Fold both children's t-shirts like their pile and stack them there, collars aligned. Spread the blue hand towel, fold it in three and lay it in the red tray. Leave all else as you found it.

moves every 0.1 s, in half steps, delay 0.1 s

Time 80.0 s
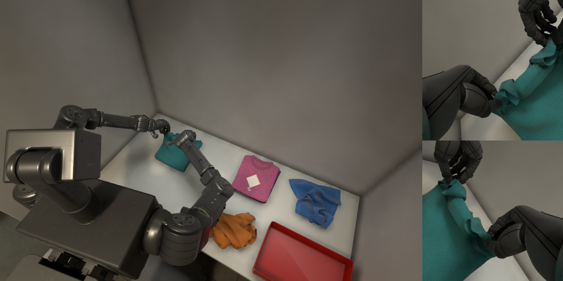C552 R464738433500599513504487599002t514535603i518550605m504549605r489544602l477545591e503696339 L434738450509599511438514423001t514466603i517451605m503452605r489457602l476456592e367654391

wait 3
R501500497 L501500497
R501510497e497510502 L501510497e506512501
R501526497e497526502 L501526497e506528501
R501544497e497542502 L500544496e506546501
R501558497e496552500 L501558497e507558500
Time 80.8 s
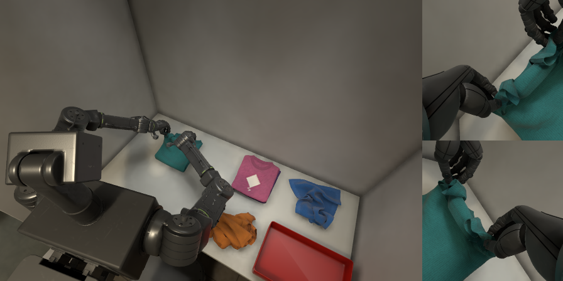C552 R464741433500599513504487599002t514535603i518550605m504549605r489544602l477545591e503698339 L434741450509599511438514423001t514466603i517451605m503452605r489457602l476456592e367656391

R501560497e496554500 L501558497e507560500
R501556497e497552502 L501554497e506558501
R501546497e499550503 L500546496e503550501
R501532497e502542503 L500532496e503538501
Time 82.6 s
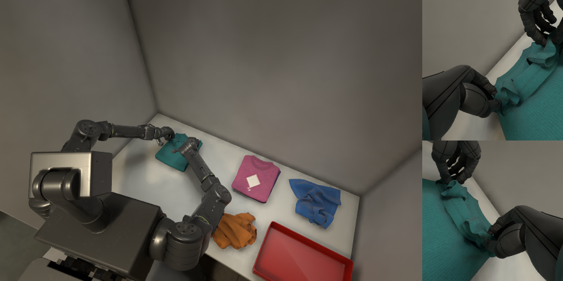C552 R468757437501599516507484598002t514535603i518550605m504549605r489544602l477545591e502712340 L438757454511599513438517424001t514465603i517451605m503452605r489457602l476456592e371674391

R517520515507504500500 L514522515507500496500
R512518511 L510520513
R509514506504502500500 L507514507
Ri499490496 L504506502502500499500
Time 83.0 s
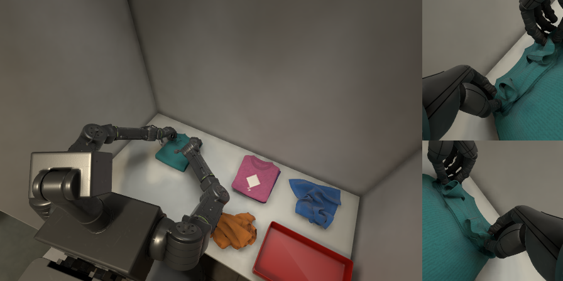C552 R471760440501598520509480598002t514535603i518550605m504549605r489544602l477545591e500712340 L441761457513598515438520424001t514465603i517451605m503452605r489457602l476456592e375679391

R503502498502500499500
R501500497
hold
hold
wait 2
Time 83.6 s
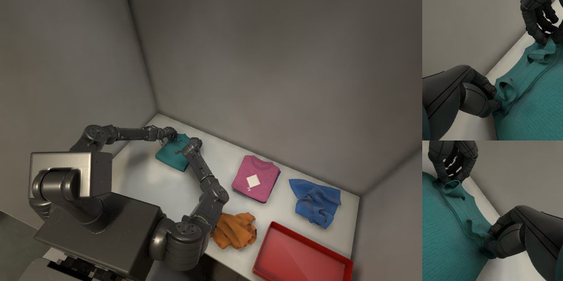C552 R471761441502598521509479597002t514535603i517550605m504550605r489544602l477545591e500712340 L441761458513598516438520424001t514465603i517451605m503452605r489457603l476456592e377680391

Lt500488495
R502498499t501511496 L501498497t500490496i500509497m500504499
R500496500500502500500t500507498i500493498m500497499r500501500l500502500 L503496498502500499500t499494498i500506498m500502499r500498500l500498500
R501496502t499498500i501498499m500500499r500505501l500506500 Lt499501500i500501499m500499500r500495500l500495500
R499496503500504500500t499490502i501504500m500505500r501508500l500508500 L504496500t498510501i500495500m500494500r500488500l500491500
R500496504502504499500t499492502i500502500m500502500r500506500 L503496501502500499500t498507501i500498500m500498500r500494500l500495500
R500496504502504499500t499487501i500508500m500507500r500508500l500508500 L505496504t498512501i500493500m500493500r500492500l500494500
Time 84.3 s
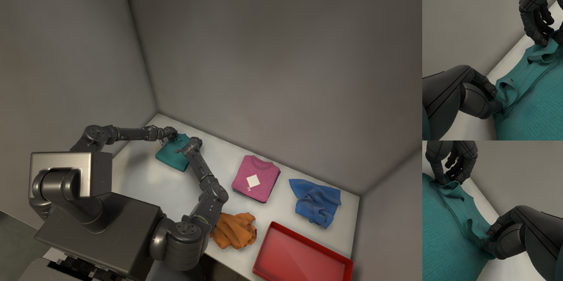C552 R471761441502598520510479597009t513530604i518551605m504552605r490550602l477552592e499712341 L441761458513598517438521424010t513471604i517448605m503448605r489449602l476449592e377680391

R503496505503504501500t499492500i500503500m500502500r500503500l500504500 L505496504503500498500t499507501i500498500m500498500r500498500l501495500
R503496505503506501500t499488500i500506500m500505500r500506500l500507500 L508496505502500496500t500511500i500494500m500494500r500494500l500493500
R504496507t499493500i500502500m500502500r500503500l500503500 L508496505504500495500t500506500i500498500m500498500r500498500l500496500
R504496510502506499500t500493500i500504500m500504500r500505500l500504500 L507496507t500507500i500496500m500496500r500496500l500495500
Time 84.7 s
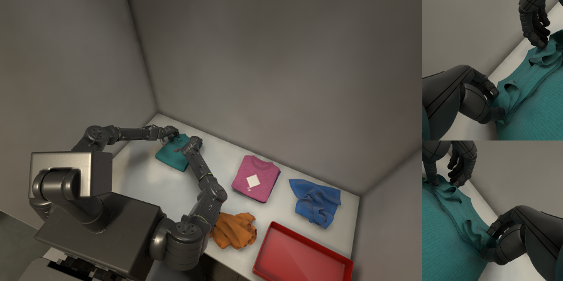C552 R472760443503598522513478597026t512518604i518557605m504557605r489557602l476559592e498712342 L443761460515597518438523425025t512481604i517443606m503443605r489443603l477442592e378681390

R505498511t500499500i500502500 L506496510505500497500
R508498516504506500500t501502500r500502500 L511496514508500495500
R515498524509506499500t500504500 L514496519513500490500t500501500
R521498537515508498500 L521498529519500486500t501499500
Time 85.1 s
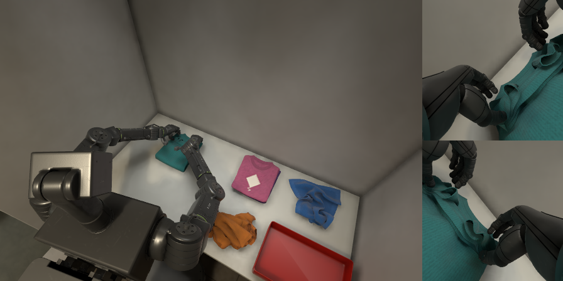C552 R473760446504597523516477596031t512516604i518560605m504560605r489560602l476562592e496711343 L444760462517596521439527426033t512486605i517440606m503441605r489440603l477439592e379683390

R523498545520508497500t500502500 L521498537523500481500t501497500
R524500546518508496500e456466532 L520500539523498481500t500496500
R523500540518508496500e457462534 L514502534523498483500m500499500r500499500l500499500
R517494527e470466524 L508500521516498488500t500498500
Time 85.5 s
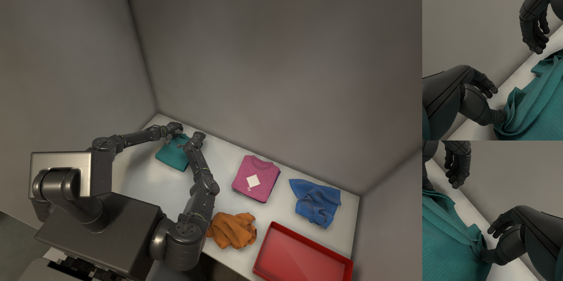C552 R477761454507594532520467592028t512519604i518560605m504560605r489560602l476562592e491708347 L448759469527591532443542430030t513483605i517440606m503441605r489440603l477439592e383694386

R514488510t500497500i500503500m500503500r500503500l500503500e490480514 L503496508t500501500i500498500m500498500r500498500l500498500
R508478497e513494501 L498482501t500501500
R508466490502500499500e532502494 L498466497500498500500t500502500i500497500m500498500r500498500l500498500
R507454484t500496500i500504500m500504500r500504500l501504500e545504489 L494452494499496503500t500503500i500497500m500497500r500497500l500497500
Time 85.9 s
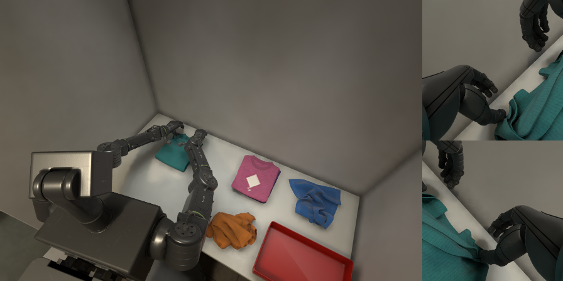C552 R479759457508593536521463591033t512517604i518562605m504562605r489563602l476564592e489704350 L449759472530588537445548432032t512483605i518439606m503439605r489438603l477437592e388699383

R509446480t500497500i500502500m500502500r500502500l501503500e550504485 L490446492498494504500t500502500m500498500
R505448478t500495500i500504500m500504500r500504500l500504500e545502486 L491450489495496503500t500503500i500497500m500497500r500497500l500497500
R503458479i500503500e536502489 L492460491493498504500i500498500
R502474485l500502500e520500494 L495476492495498503500
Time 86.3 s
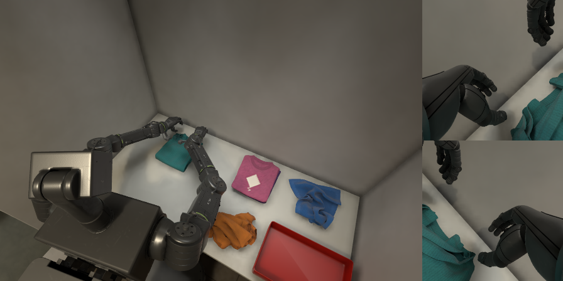C552 R480751454509593536521463590039t512513604i518565605m504565605r489566602l477568592e498705347 L448751472528589537446546430037t512485605i518436606m503436605r489435603l477434592e379694386

hold
hold
hold
hold
hold
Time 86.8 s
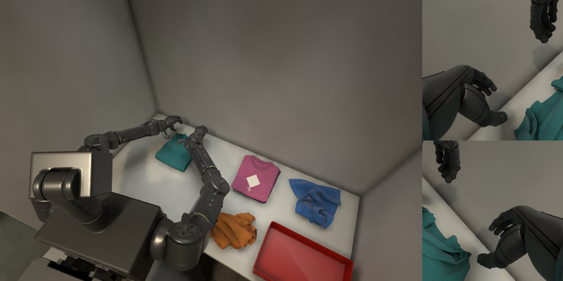C552 R480748453509593536521463590044t512511604i518567605m504567605r489568602l477570592e501705346 L447748471526590535446544428039t512487605i518435606m503434605r489434603l477433592e377691387

L500496496
L500496493
hold
R500496496
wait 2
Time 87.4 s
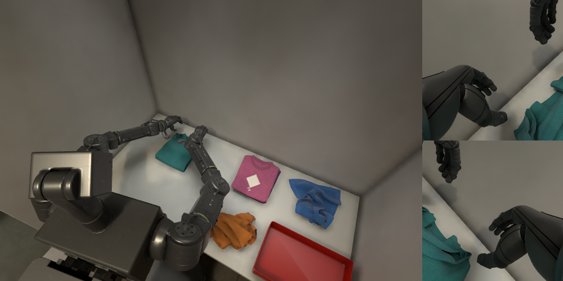C552 R480748453509593536521463590044t512511604i518567605m504567605r489568602l477570592e501705346 L447748471526590535446544428040t512487605i518435606m503434605r489434603l477433592e376691387

hold
R502496480498498501500i500501500m500501500r500501500l500501500 L489498490497496502500t500502500i500499500m500499500r500498500l500498500
R503492460494496501500t500498500i500502500m500502500r500503500l500502500 L479498482493490504500i500498500m500498500
R506486430489492502500i500502500m500502500 L466496472488482507500t500504500i500496500m500496500r500496500l500496500e462486503
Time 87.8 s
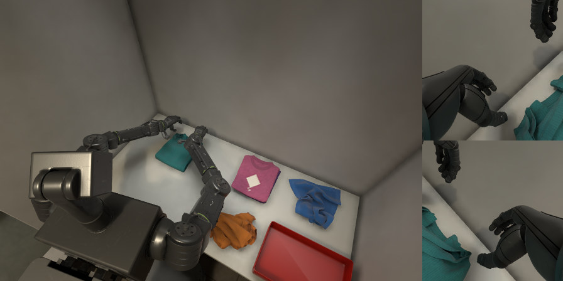C552 R480748451508593536520463591044t512511604i518568605m504568605r489568602l477570592e501706345 L446748470525590534447543427041t512488605i518434606m503434605r489433603l477432592e376690387

R508480410488488503500t500498500i500502500m500502500l500502500 L458496463485476510500t500502500i500498500m500498500r500498500l500498500e457484503
R507480399485486502500t500498500i500502500m500502500r500502500 L452496457483470511500t501505500i500495500m500495500r501495500l501498500e457480503
R507480399485486502500t500498500i500502500m500502500l500502500 L451498455481468512500t501502500i500498500m500498500r501498500l500498500e460484499
R505484402485486502500i500502500 L452498457482468509500t500506500i500494500m500494500r500494500l501497500e466488498
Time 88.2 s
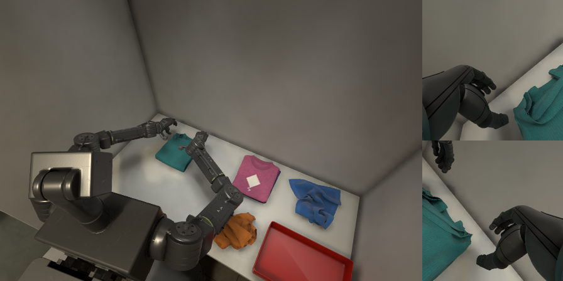C552 R481745437505595530515470594049t512508604i518570605m503570605r489571602l477573592e513708337 L439748465516594529456533417049t513492605i518430606m503430605r489429603l477428592e368688388

R503488411485488502500 L454498460481468507500t500503500i500498500m500498500r500498500l500497499
R501492419487488501500 L457498461484466505500t500506500i500495500m500495500r500495499l500495498
R498494426489490502500 L461498461484466505500t500503500i500497500m500497500l500496499
R497496431489490502500e536492471 L464498461486464504500t500505500i500495500m500495500r500495500l500497499
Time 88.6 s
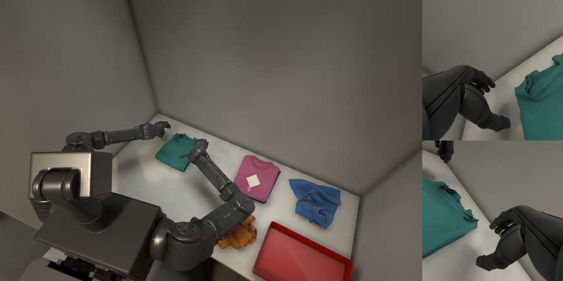C552 R481743422502597522508477597051t512507604i518572605m503571605r489572602l477574592e523708329 L431748458507597522473523407059t513497605i518425606m503425605r490425602l477423591e361686387

R496498437489492502500 L467498462486464504500t500503500l500498499
R495498439491492501500 L468500464488462503500t500504500i500496500m500496500r500496500l500496498
R494498442491492501500 L468500464489462502500t500503500i500497500m500497500r500497500l500497499
R496498444493492500500 L468502464488462500500t500504500i500496500m500496500r500496500l500496499
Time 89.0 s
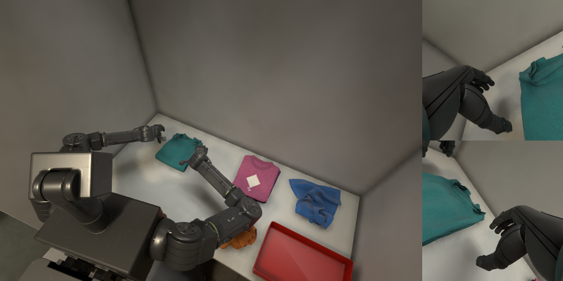C552 R481743411501598518503482598051t512507604i518572605m503571605r489572602l477574592e529707323 L424748451501599515493515401068t512501605i518420606m503420605r490420602l477419589e358687386

R496500444493492500500 L468502464488462500500t500503500r500497500
R495500447493492500500 L469504465488460500500t500503500i500497500m500496500r500497500l500498499e500498500
R494500449493492500500 L472504466490460499500t500503500i500497500m500496500r500497500l500497498
R495498454493492500500 L473504468490458499500r500497500e504494502
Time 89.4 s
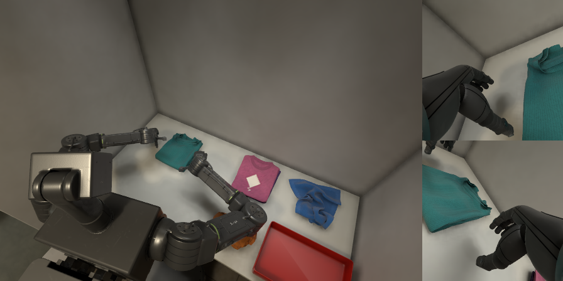C552 R480743401500599514499486599051t512507604i518572605m503571605r489572602l477574592e533707318 L419749445499600509517509402077t512506605i518415606m503416605r490416602l477417588e357687385

R494500457493494500500 L474506467492458498500t500503499i500498499m500497500r500497500l500496498e506486506
R494498461496494500500 L477506467492458498500e515458517
R494500464496496500500 L477506467493458497500t500503499i500496499m500498500r500497500l499496498e525436525
R494498468497496499500 L476506470493456497500e533426527
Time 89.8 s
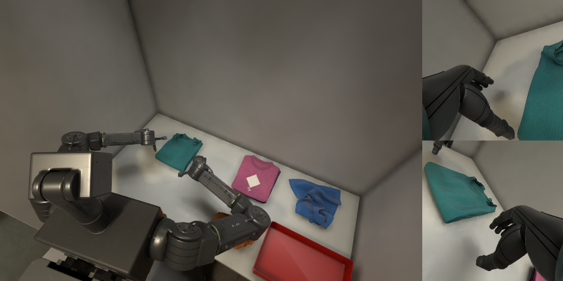C552 R479743394500599510495490599051t512507604i518572605m503571605r489572602l477574592e536706315 L415750439499600503540503409080t512509604i518416606m503412606r489412602l477414587e358685386

R492498472497496499500 L476506470494456499500e534432521
R494498480 L481504474496462500500i500497499m501499500e539448518
R493498485 L486502481497470499500e528462511
L493500488498482501500m500499500e520478506
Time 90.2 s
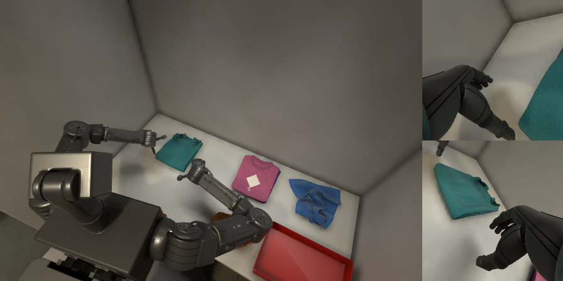C552 R478743390500600509493491599051t512507604i518572605m503571605r489572602l477574592e537706312 L411752435500600501561501421080t512510603i518411604m503411606r489410602l476413586e362673390

Le511490503
R499500498
L499500498500498500500
hold
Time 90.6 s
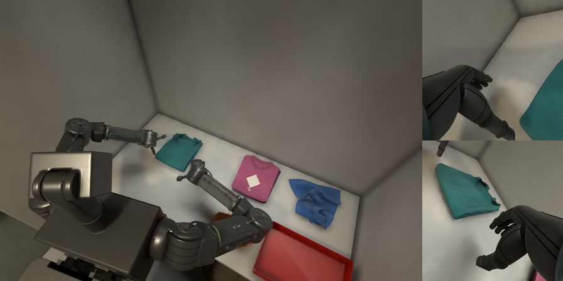C552 R478743390500600509493491599051t512507604i518572605m503571605r489572602l477574592e537706312 L411752434499600500566500425080t512510603i518411604m503411606r489410602l476413586e365671391

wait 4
L498498501
hold
hold
hold
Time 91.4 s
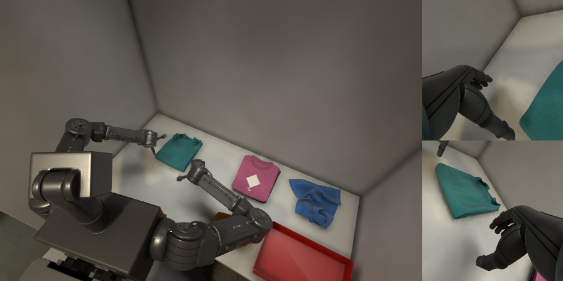C552 R478743390500600509493491599051t512507604i518572605m503571605r489572602l477574592e537706312 L410752434500600500566500425080t512510603i518411604m503411606r489410602l476413586e365671391

B500500499
B502501490
B505502473
B508503455
R502500499 B509503443
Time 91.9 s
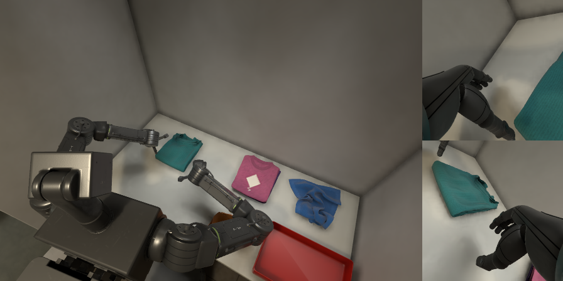C552 R481743388500600509496491600051t512507604i518572605m503571605r489572602l477574592e538706309 L415751435500600500564500423080t512510603i518411604m503411606r489410602l476413586e368671394

B510504438
B510504440
B509503450
B506502465
